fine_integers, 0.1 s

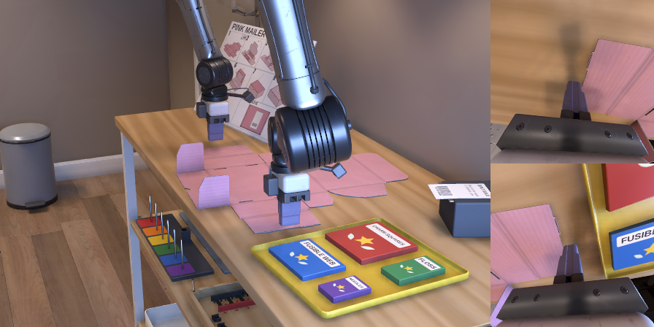R 174 -86 31, 0 -5 -100, -7 -100 5, 0. L 215 486 31, 0 5 -100, -7 -100 -5, 0. Base. Camera -397 -1339 645, 34 88 -34, 93 -36 -1
17352,-8563,3131,30907,-1110,-6,0,21550,48626,3130,-30939,1109,36,0,0,0,0

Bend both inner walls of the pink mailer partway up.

17850,-8964,1331,30909,-1114,17,0,22050,48820,1331,-30902,1116,27,49,-2,-17,1
